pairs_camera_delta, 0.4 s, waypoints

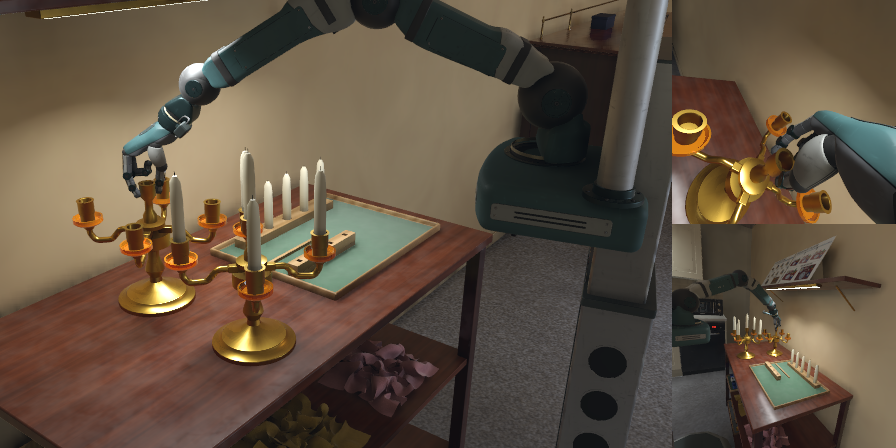R -367 -68 1402, -2 92 40, -99 -7 12, 7, tips 2 30 124, 27 62 126, 7 44 69. Base. Camera 1503, 2 -92 -40

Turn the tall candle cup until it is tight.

position x=+1 y=-1 z=+1 rotation rx=-0.1 ry=+0.2 rz=-0.3 grip=-7 thumb thumb_x=+17 thumb_y=+10 thumb_z=-3 index index_x=-9 index_y=-10 index_z=-4 middle middle_x=+0 middle_y=+0 middle_z=+0 | base forward=+0 left=+0 turn_left=+0.0
